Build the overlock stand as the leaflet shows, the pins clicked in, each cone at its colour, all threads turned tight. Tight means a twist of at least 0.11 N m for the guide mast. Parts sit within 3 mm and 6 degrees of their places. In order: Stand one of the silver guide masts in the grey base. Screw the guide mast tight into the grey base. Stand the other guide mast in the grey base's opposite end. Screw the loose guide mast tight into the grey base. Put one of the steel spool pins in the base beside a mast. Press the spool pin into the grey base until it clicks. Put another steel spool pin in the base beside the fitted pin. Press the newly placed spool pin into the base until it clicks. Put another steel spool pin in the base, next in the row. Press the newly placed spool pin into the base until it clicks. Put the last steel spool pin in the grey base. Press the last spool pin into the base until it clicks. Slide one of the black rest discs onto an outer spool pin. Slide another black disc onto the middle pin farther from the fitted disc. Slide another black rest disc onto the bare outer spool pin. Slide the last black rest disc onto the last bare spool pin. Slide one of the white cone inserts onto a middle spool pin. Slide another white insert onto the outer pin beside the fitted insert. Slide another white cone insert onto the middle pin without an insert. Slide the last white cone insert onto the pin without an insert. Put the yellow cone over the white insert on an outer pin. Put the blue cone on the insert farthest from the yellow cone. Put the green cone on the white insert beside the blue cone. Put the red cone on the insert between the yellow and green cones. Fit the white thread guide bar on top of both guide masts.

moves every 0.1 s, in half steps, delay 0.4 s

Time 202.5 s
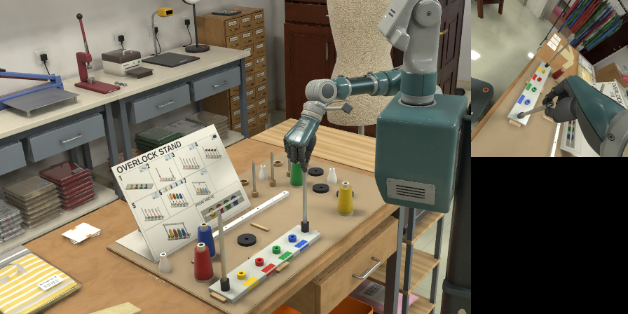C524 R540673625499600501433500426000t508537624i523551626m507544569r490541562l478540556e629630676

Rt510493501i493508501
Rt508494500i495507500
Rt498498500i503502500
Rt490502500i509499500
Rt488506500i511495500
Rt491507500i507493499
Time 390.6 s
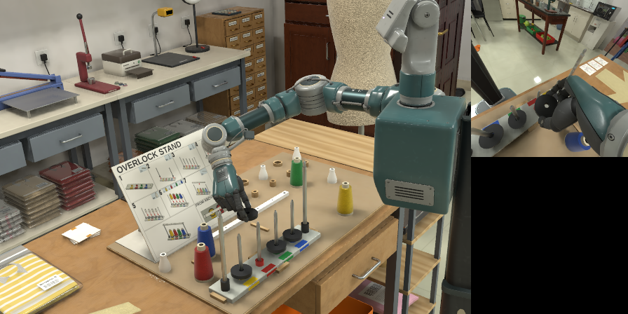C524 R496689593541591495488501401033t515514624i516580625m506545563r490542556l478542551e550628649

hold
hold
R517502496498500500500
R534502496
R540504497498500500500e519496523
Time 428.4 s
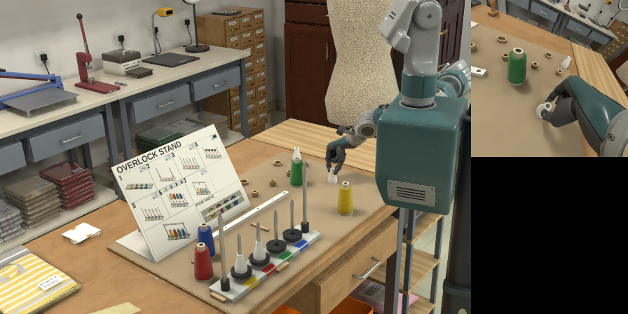C524 R574718715478597487446499584006t515529624i516558625m507544573r490541565l479539559e657627665

Rm500500497r500500497l500500498
R499496496
R499484494m500500497r500501497l500501498
R496472489
R485466470500496502500i502487495m500500497r500501498l500501498
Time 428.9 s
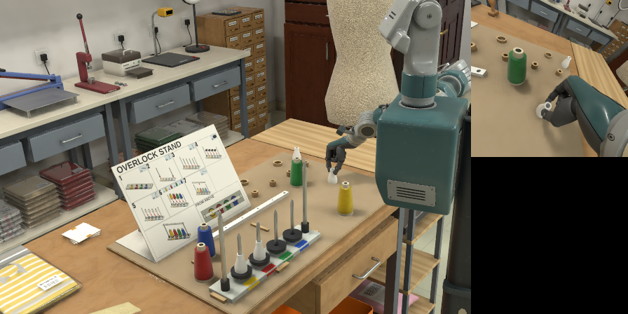C524 R574718715478597487446499584006t515530624i516558625m507544568r490541561l479540555e657627665

R471466448500492500500
R457464428500486500500
R449460418500484500500m500501499r500501499l500501499
R447460411500482500500
R445458411500480500500
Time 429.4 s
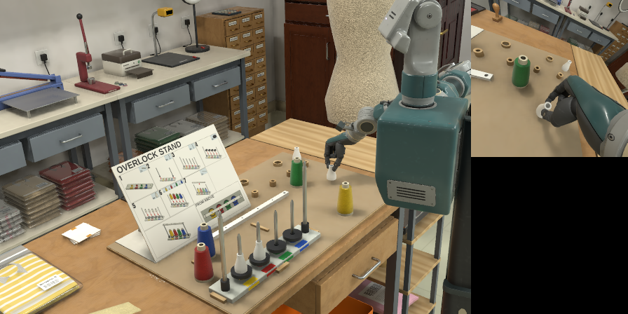C524 R572713711478597486444499583006t515530624i516558625m507544564r490541557l478541552e660627663

R443460410500478500500
R445462411500476500500
R445462409500476500500
R445462409500476500500
R444462409500476500500
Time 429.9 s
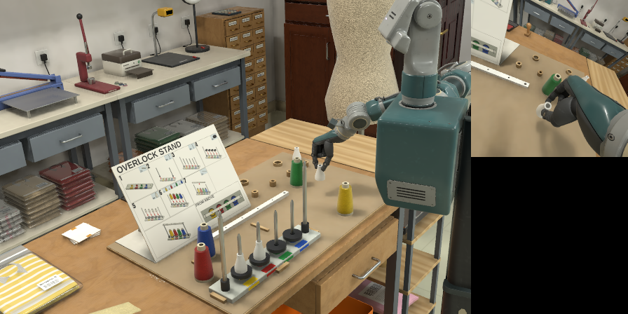C524 R559702690481597484432499573006t515530624i516558625m507545563r490542556l478542551e661627663

R445464409500476500500
R445464409500474500500
R445466409498474500500
R446466407500476502500
R448466408500476502500
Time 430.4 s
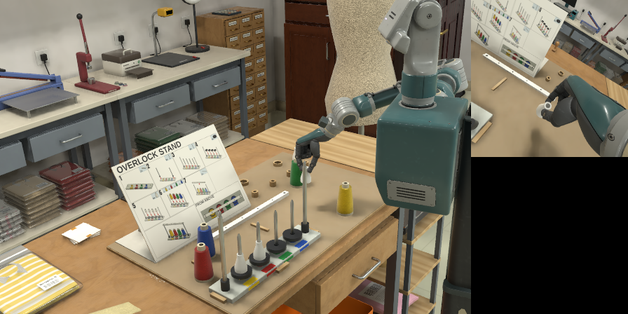C524 R544692666485597481418499557006t515530624i516558625m507545563r490542556l478542551e653625668

R450468406500476500500
R451468404500478500500
R454472401500480500500
R456474399500480500500
R464480399500482500500e402462499
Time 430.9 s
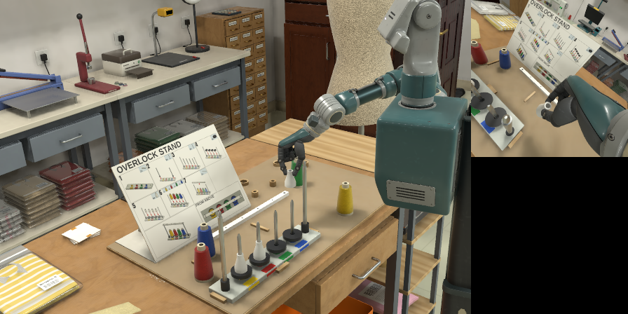C524 R530684642490597478407499536006t515530624i516558625m507545563r490542556l478542551e636624674

R476488400500484500500e409460495
R493496418500488502500e434484491
R506504442e464504496
R509504469500496500500
R505500489500498500500
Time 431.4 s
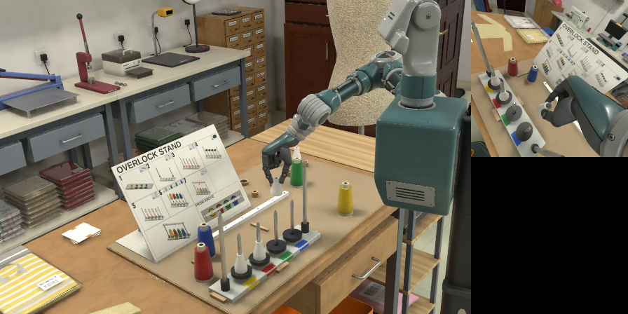C524 R518677617494597476402499519006t515530624i516558625m507545563r490542556l478542551e610619677

hold
hold
hold
hold
R494502482500500498500
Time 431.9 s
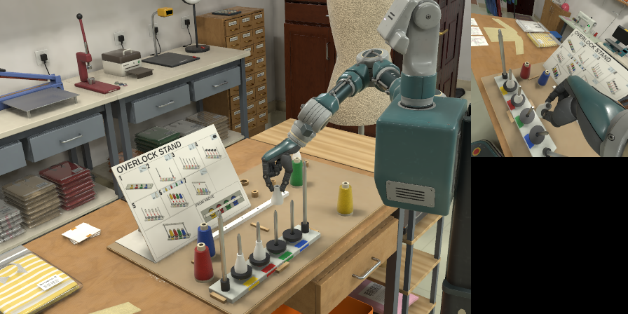C524 R519678606495597476401499514006t515530624i516558625m507545563r490542556l478542551e599617676

R487504470501500496500
R483506467
R486510472
R494520482
R498530489
R501542494
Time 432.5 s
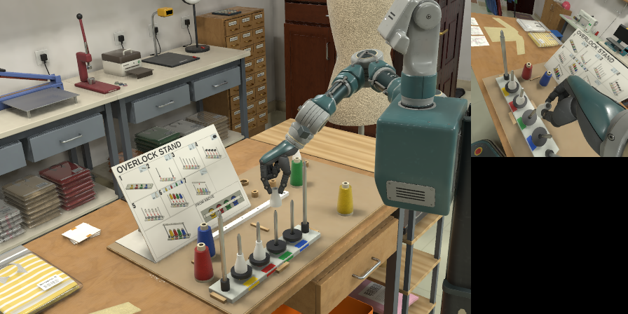C524 R517678603497597476401500514006t515530624i516558625m507545563r490542556l478542551e595617675

R505558495e492530498
R507578496
R507576496502500500500
R509572496
R507562496
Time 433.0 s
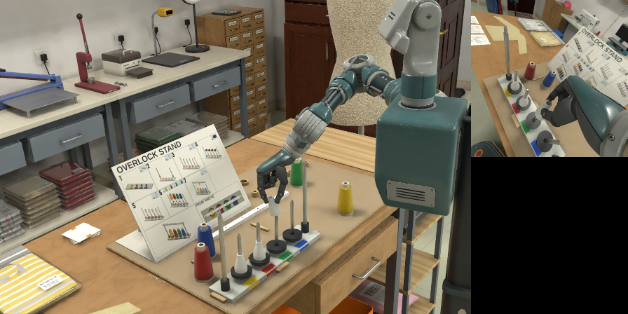C524 R515686600497597476401500514006t516531624i516559625m507545563r490542556l478542551e589621674

R505552495e495528495
R503542497
R500524498
hold
hold
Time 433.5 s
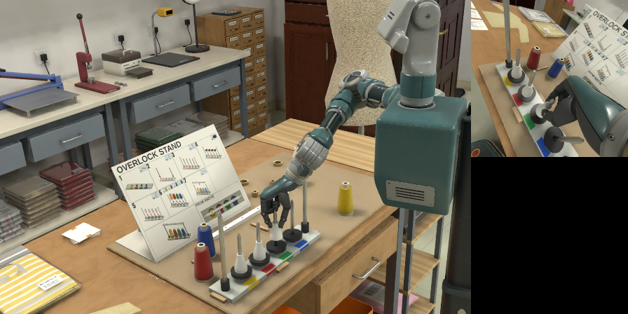C524 R517704599497597477401500514006t515530624i516558625m507545563r490542556l478542551e587633673

hold
hold
hold
R502498499
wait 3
Rt501507498i501493498
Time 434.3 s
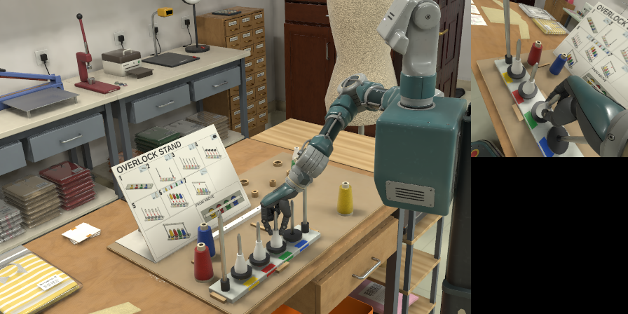C524 R516709600497597477401500514006t515530624i516558625m507545563r490542556l478542551e587636672

Rt500501500i500499500
R500498498t500499500i500501500
Rt500498500i500502500
Rt500498500
Rt500498500i499503500
Rt500494500i499509500m500498503r500500503l501498502
Rt501496500m500499503r500499504l500499503
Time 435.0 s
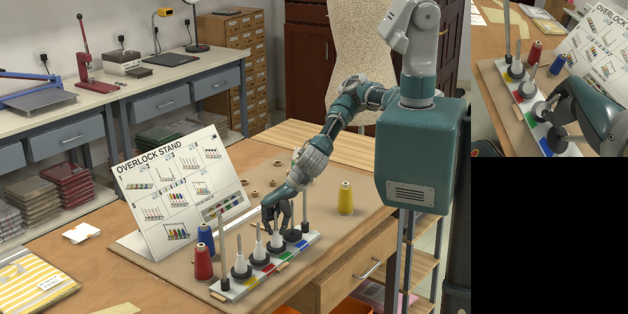C524 R517708600497597477401500514008t514529624i516559626m507545563r490542556l478542551e587636673

Rt501498500m499499507r500497504l501498505
Rr500499505l500499503
Ri500501500m500500503
Rm500500502r500500504l500500502
Rm500500502
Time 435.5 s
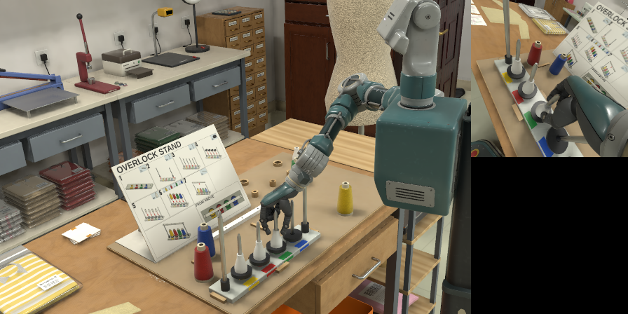C524 R517708600497597477401500514017t514524624i515567625m507544565r490542559l478541553e587635673

hold
R502488500m500500502r500500501l500500502
R501466504m500500502
R501442515500502500500t500497500i500503500m500500502
R501424529500506500500l501499501
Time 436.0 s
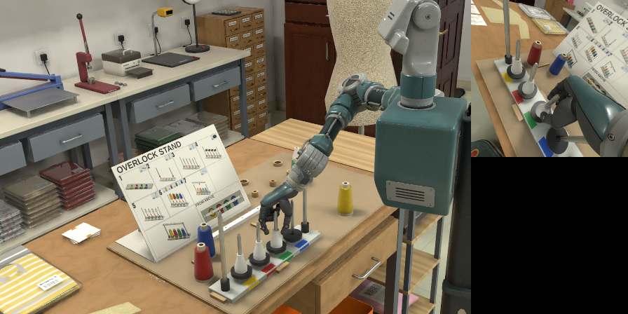C524 R517708600497597477401500514018t515524624i515570625m506543571r490540565l478540557e587635673

R499420549498510500500i500502500e550440516
R497424571498514500500m500500501
R496436587498520500500
R497450598498522500500
R498462604500522500500
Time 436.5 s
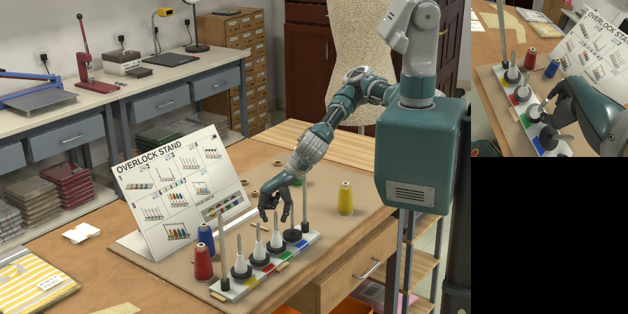C524 R517700602497597477401500516020t515523624i515572625m506543573r490540566l478540559e591629675

R499470607500524502500
R503478608498526501500
R505484610498528501500e558496497
R507490611500530500500
R509496609500530500500
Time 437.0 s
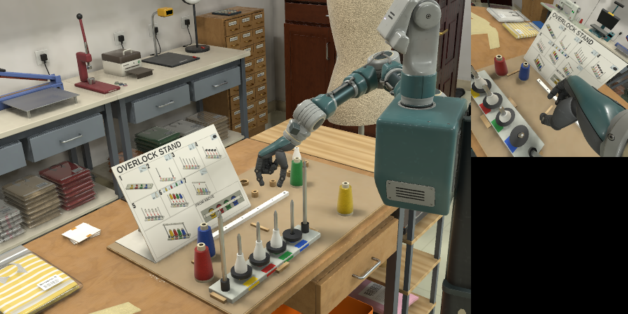C524 R516682628492597476406501533022t515521624i515573626m506543574r491540566l479539560e610619677

R511502609500530502500
R515504610500530502500
R515506608500532502500
R518510607500532502500
R520514607500532502500e511502496
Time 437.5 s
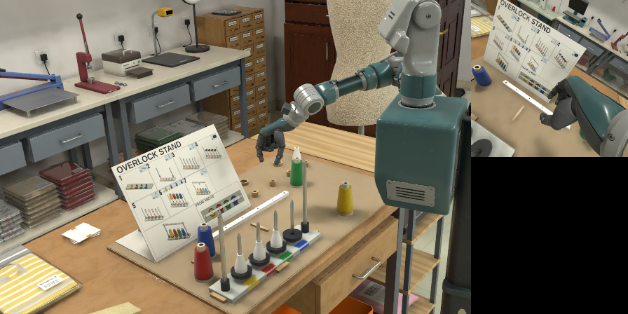C524 R517678658485596477417501556022t515521624i515573626m506543574r491540566l479539560e624619677

R522516608500532502500e504502499
R522518606500532502500e500502500
R525524603500532502500e496504501
R527526601501530502500e491504502
R529526602501530502500
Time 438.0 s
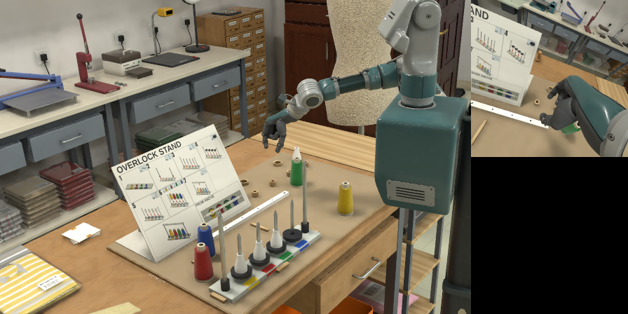C524 R521681688477595480437501577022t515521624i515573626m506543574r491540566l479539560e630621676

R531528602501530502500
R532532600501530502500
R534534599501528502500
R535534595501526502500
R539536594501526502500e459510507
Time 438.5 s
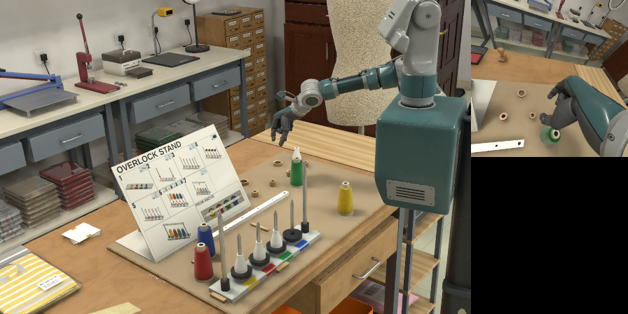C524 R527687717471595487461501592022t515521624i515573626m506543574r491540566l479539560e629622676

R540540592502524500500
R542540590502522500500
R546546585502522500500
R543542572501518502500
R535534551502512500500
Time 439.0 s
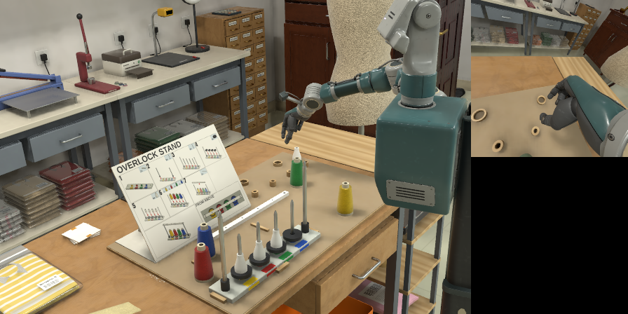C524 R536698744467594494485501599022t515521624i515573626m506543574r491540566l479539560e622625677

R524520528502508500500
R513508507
hold
hold
hold
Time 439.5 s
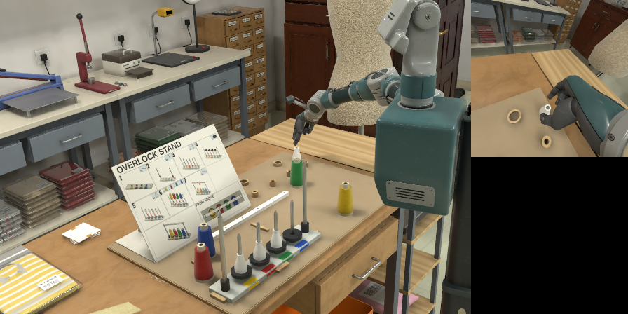C524 R547709766465594500502501600022t515521624i515573626m506543574r491540566l479539560e609634677

hold
hold
R500496490
R501494488
hold
hold
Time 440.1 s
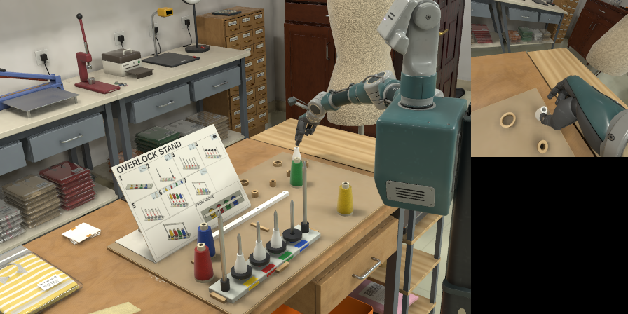C524 R548710768465594501504500600022t515521624i515573626m506543574r491540566l479539560e608636677

hold
R501506494e482508496
R501516496
R499526496
R499532494
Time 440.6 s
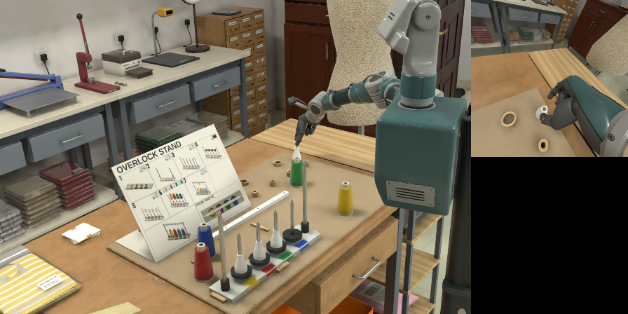C524 R548710767465594501504500600022t515521624i515573626m506543574r491540566l479539560e609635677

R502526492
R504520493
R502508492
hold
hold
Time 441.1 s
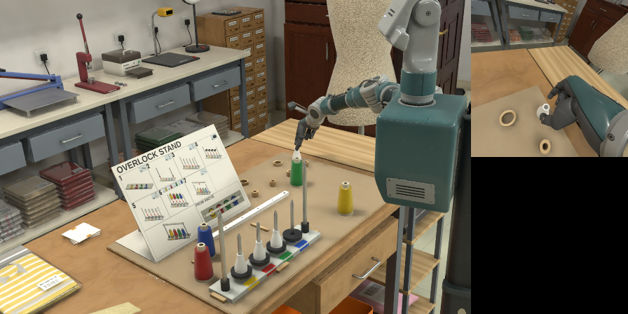C524 R548716767465594501503500600022t515521624i515573626m506543574r491540566l479539560e604639675

Rt500503500i500497500
Rt500505500i500495500
Rt500505500i500494500
Rt500504500i500494500
Rt500504500i500494500
Rt500504500i500494500
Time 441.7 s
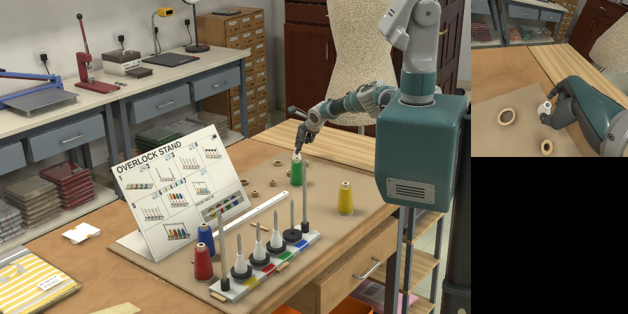C524 R548719767465594501504500600020t515522624i515572626m506543574r491540566l479539560e602642675

Rt500504500i501494500
Rt500504500i501494500
Rt500504500i501494500
Rt500503499i500496498
Rt501508497i501491496m500500498r500500498l500501498
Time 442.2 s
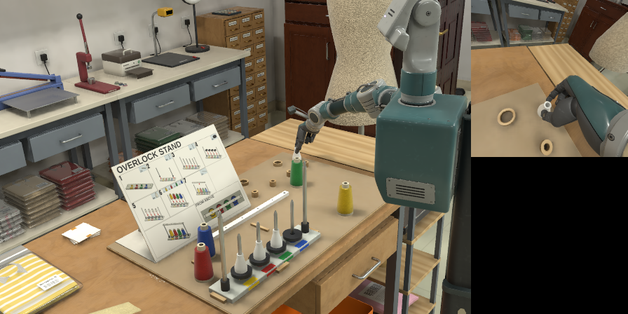C524 R548719767465594501504500600009t515529624i515562626m506543574r491540566l479539560e602642675

Rt501514495i502487494m500500497r500500497l500500497
Rt501515495m500500497
Rt501514496i502488496m500500497r500500497l501500497
Rm500500497r500500497
Rm500500497l501501498
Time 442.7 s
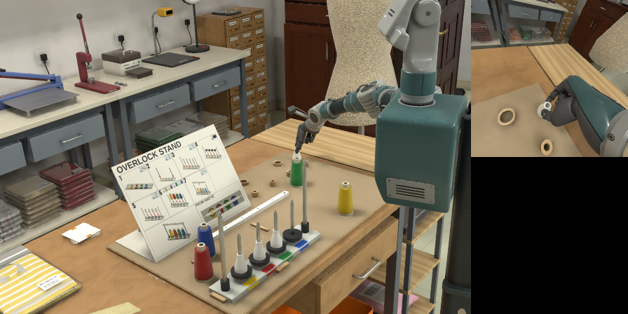C524 R548719767465594501504500600006t515530624i516559625m506543573r491540565l479539559e602642675

Rt502513496m500500497r499500497l500500498
hold
Rm500500497r500501497l500500498
hold
R502494492m500500497r500501498l500501498
hold
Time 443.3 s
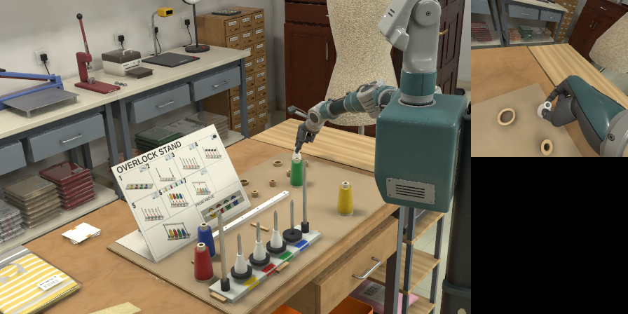C524 R548719767465594501504500600005t515531624i516559625m507544568r490540560l479540554e602642675

hold
Rm500501498r499502499l500501499
hold
R502484492
R502464490500496500500
R499442479500490500500
R491428459500480500500
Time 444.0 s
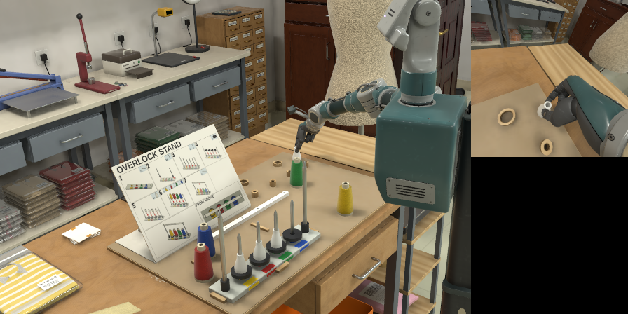C524 R548719767465594501504500600005t515531624i516559625m507544564r490541556l478541551e602641675

R484426437502472500500
R480432419500466500500
R476442410500462500500
R477450408500462500500
R478458409498460500500e544480496
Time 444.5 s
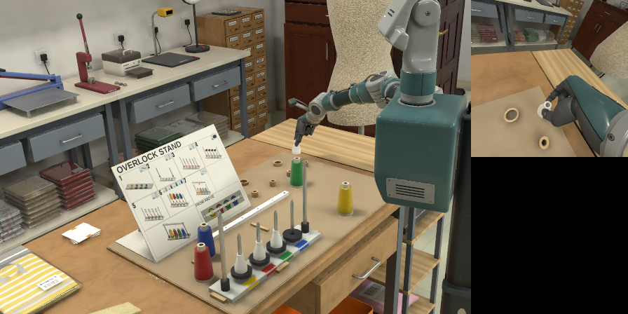C524 R547709764465594498496500600005t515531624i516559625m507545563r490543556l478541551e611633677

R478464411498460501500
R479470415500460502500
R481472415500460500500
R481472417498460500500
R482476418498462500500
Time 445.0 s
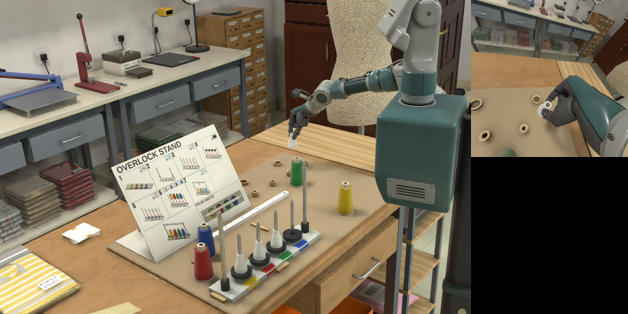C524 R542694742468594488464499593005t515531624i516559625m507545563r490543556l478541551e629625676

R484478420500462500500
R484478420500460500500
R486480421498460500500
R486480421498462500500
R486482421500462500500
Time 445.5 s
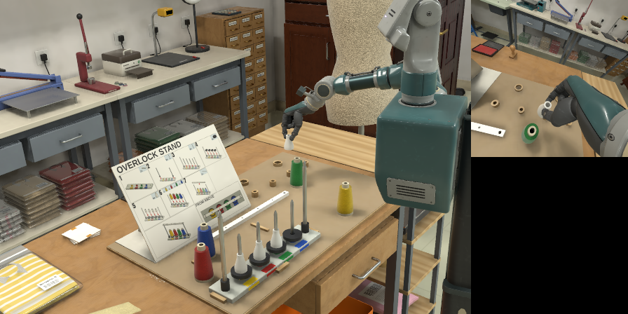C524 R537687720474594478433499574005t515531624i516559625m507545563r490543556l478541551e636623674

R486482421500462502500
R488484421500462502500
R488484421500460500500
R488484419500460500500
R486484419498462500500e482494506
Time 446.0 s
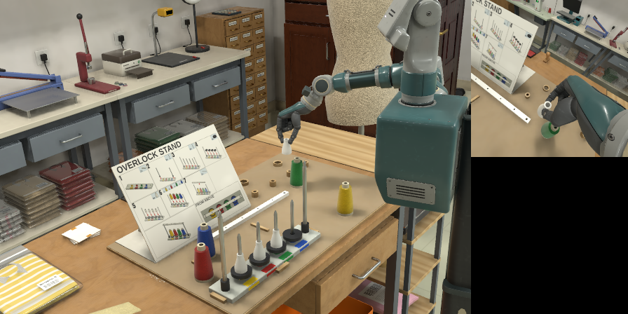C524 R533682700484594471411499546005t515531624i516559625m507545563r490543556l478541551e638623674

R489486417498462500500e478494507
R489488415500462500500e475496509
R490488413500462500500e473500508
R490486411500462500500e470500505
R493488408500462500500e468500507
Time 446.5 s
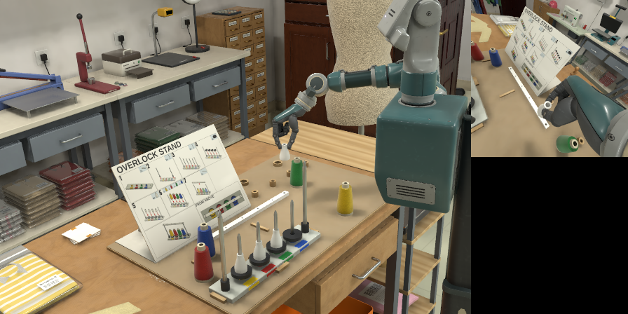C524 R530678679495594467401499512005t515531624i516559625m507545563r490543556l478541551e635623675

R492490404500462500500e463498508
R493494398500462500500e457498506
R494496394500462500500e452500503
R495500390500462500500e448500504
R495504390500464500500e442500503
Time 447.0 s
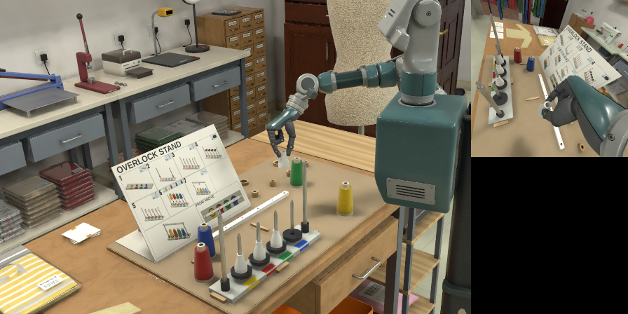C524 R527675657507594468403499477005t515531624i516559625m507545563r490543556l478541551e628622676

R496510403500472500500e446502502
R499516426498480500500e459506501
R500514455498488500500
R501506480
hold
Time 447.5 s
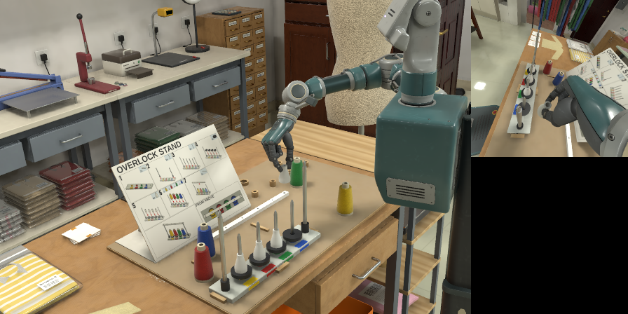C524 R526675629518595473417500445005t515531624i516559625m507545563r490543556l478541551e614622678

hold
hold
hold
R500500498
R500502500
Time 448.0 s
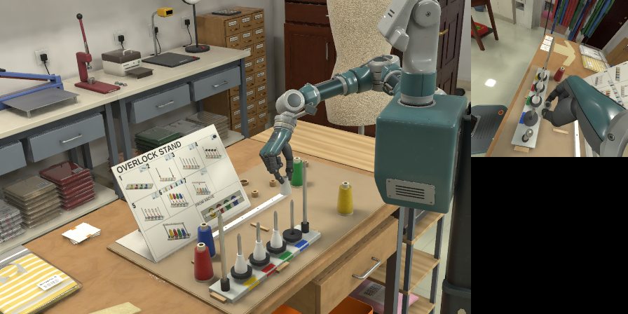C524 R526678619521594474423499437005t515531624i516559625m507545563r490543556l478541551e608622677

R500504502
hold
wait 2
R510500486
R518500476
R521502472
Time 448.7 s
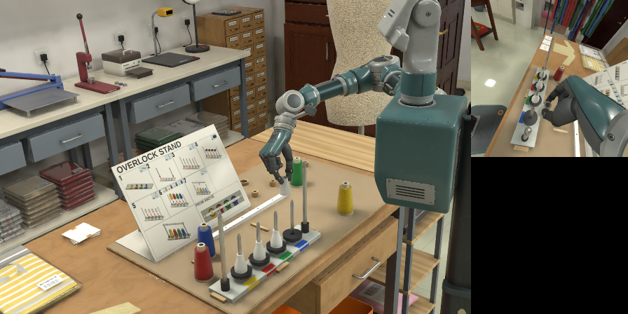C524 R525678620521594474422499437005t515531624i516559625m507545563r490543556l478541551e608623677

R519506474
R513514480
R507524487500500498500
R503540495
R501554496
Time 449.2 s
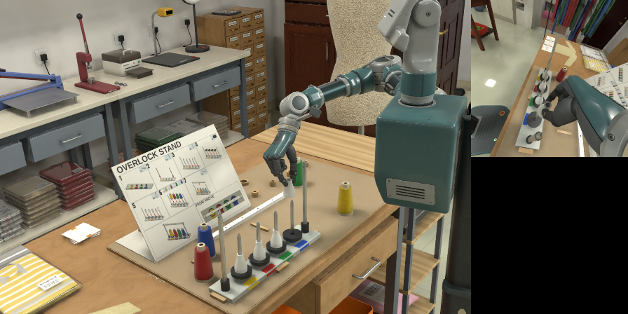C524 R529679615520594474422499437005t515531624i516559625m507545563r490543556l478541551e609623677

R501568496e488522497
R501576496e486524497
R501576496e486528497
R501572496e488528497
R500556498
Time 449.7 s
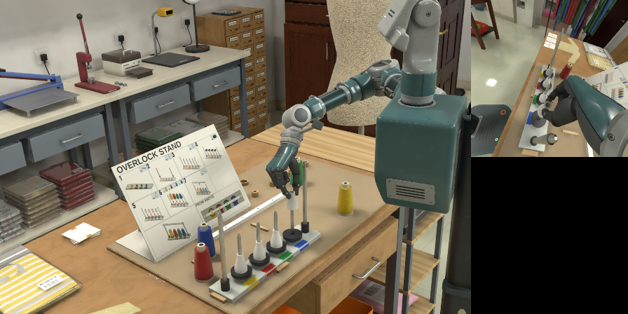C524 R530689614521594474422500437005t515531624i516559625m507545563r490543556l478541551e608626677

R500540498
R501522496
hold
hold
Rt503513496
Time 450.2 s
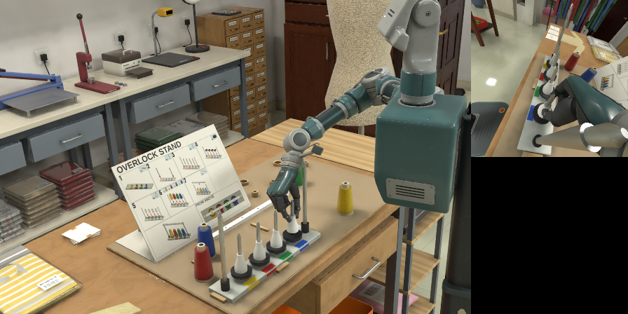C524 R530707614522594474422500437005t515531624i516559625m507545563r490543556l478541551e605632677

Rt502510498i501490497
Rt501503499i501497499
Rt499500500i500501500
Rt500499500i500501500
R500498498t500498500i500502500
Rt500498500i500502500
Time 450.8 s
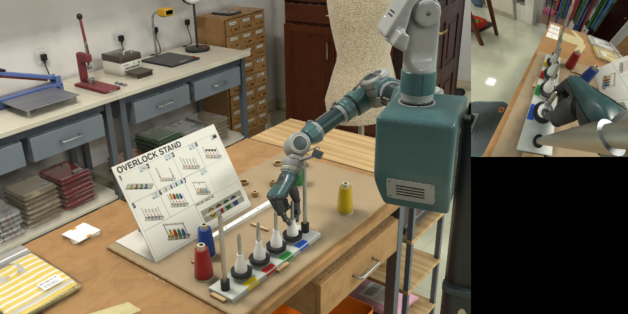C524 R530709613521594474422500437005t516531624i516559625m507545563r490543556l478541551e604634676

Rt500494500i499507500m500500502r500499501l500499501
Ri499508500r501497503l501497503
Rt500497500m500499507r500498506l500499504
Rt500499500m500499504r500499504l501499503
Rm499500506r500500503l500501504
Rr500500502
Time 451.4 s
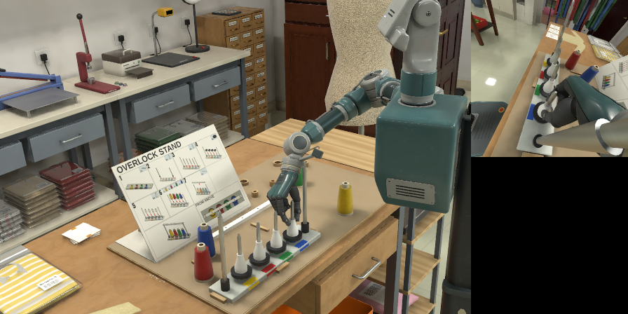C524 R530709614521594474422500437011t515527624i516563625m507545563r490542556l478541551e604634676

R500496498m500501503r500500502l500500503
R498480501m500500502r500500502
R492460508t500497500i500503500m500500502r500500502
R487442520502498500500t500491500i500508500m500500502r500500502l501500501
R486434534503492503500t500488500i500511500m500500502r500500502l501500501
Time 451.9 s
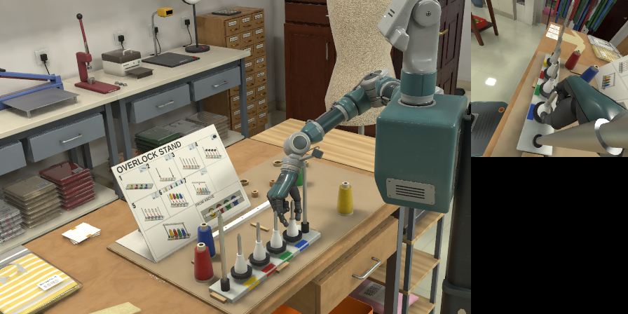C524 R530709614521594474422500437018t515524624i515570625m506544571r490540562l478540557e604634676

R493444556503488503500e516478504
R505462575503486503500e520482503
R523484586503482503500
R541498588503480505500i500501500
R559508582503480503500
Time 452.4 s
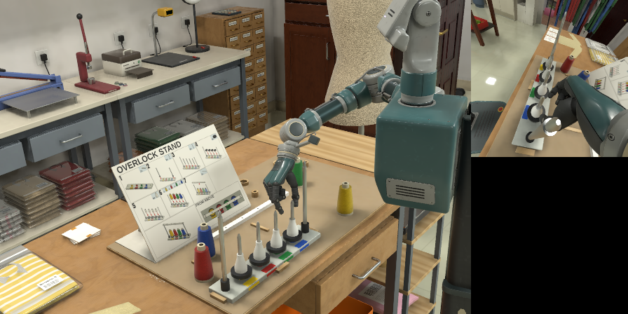C524 R527698618521595475424500435029t515517624i515578626m506544574r490540565l479539559e606630677

R571510572503480503500
R583510559503484503500
R591508548503490503500
R598504536502494500500
R600498528
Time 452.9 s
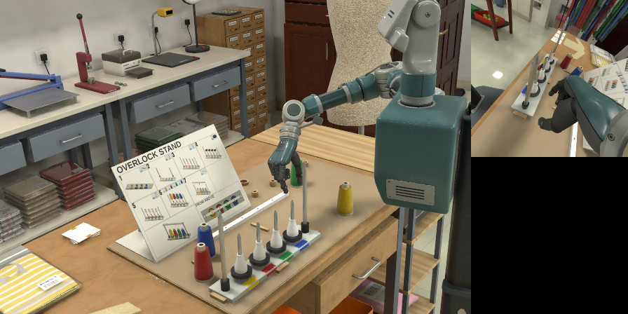C524 R535694641521596482435500424036t515511624i515582625m506544574r490540566l479539559e616628677

R600498522
R595498516
R574504516
R550510516
R524508510
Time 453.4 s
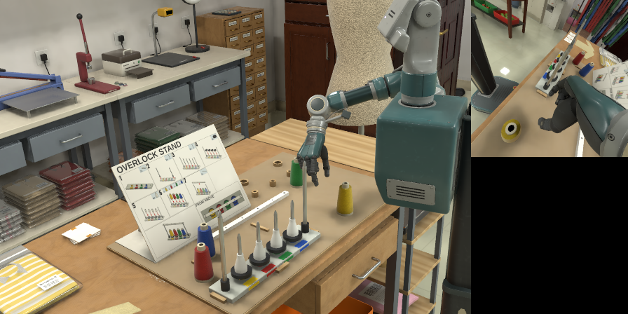C524 R559695654521597485442500418036t515511624i515582625m506544574r490540566l479539559e637626674

hold
hold
hold
R498510500
R498524500
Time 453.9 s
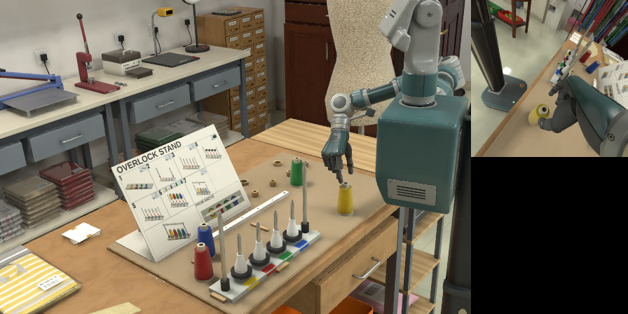C524 R576697658521597485442500418036t515511624i515582625m506544574r490540566l479539559e651624669

R499540498
R499548498
R500544498
R501532496
R503516497
